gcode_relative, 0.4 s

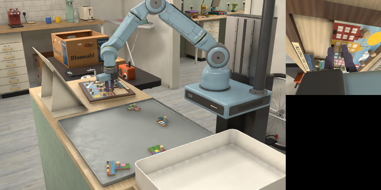R 551 -246 897, 0 0 -100, 98 21 0, 21. Base. Camera 1134 1109 1417, -46 -81 -36, -86 50 -2

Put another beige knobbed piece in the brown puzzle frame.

G91 G1 X-2.3 Y26.3 Z39.3 A0.0 B0.0 C-7.4 S20.6
